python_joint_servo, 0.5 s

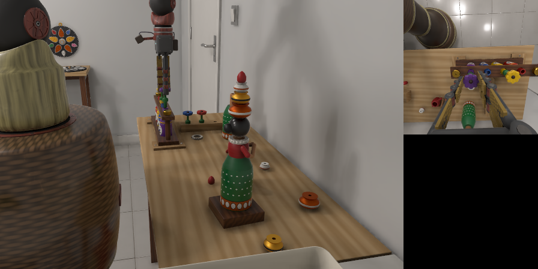R joints -56 17 32 88 0 42 55, 357 477 197, 0 -1 -100, -2 100 -1, 36. Torso joints 257. Camera 238 -721 450, 19 92 -34, 98 -20 1
arm.servo_j([-0.972, 0.303, 0.562, 1.537, -0.004, 0.739, 0.956])
arm.gripper.move(0.036)
torso.move(0.257)

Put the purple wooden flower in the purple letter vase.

arm.servo_j([-0.970, 0.329, 0.585, 1.534, 0.001, 0.686, 0.942])
arm.gripper.move(0.027)
